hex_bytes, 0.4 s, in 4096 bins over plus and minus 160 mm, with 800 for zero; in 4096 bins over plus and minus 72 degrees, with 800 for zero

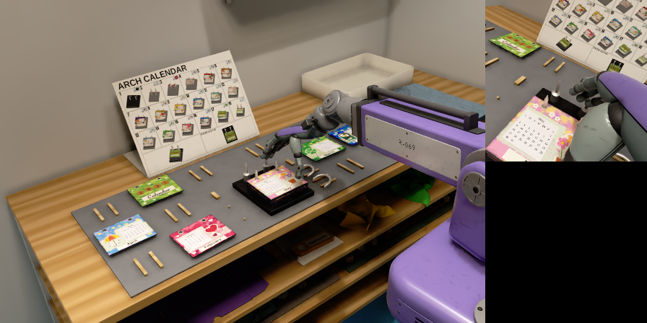R 58 687 1128, -31 93 -22, -67 -4 74, 93, tips 15 -16 119, 22 110 116, 4 111 119, -13 111 116, -29 107 95. Base. Camera 785, -3 51 86, 100 6 0

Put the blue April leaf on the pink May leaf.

BBD98F9297FD7FB80F000800800800800800800800800800800800800800800800800800800
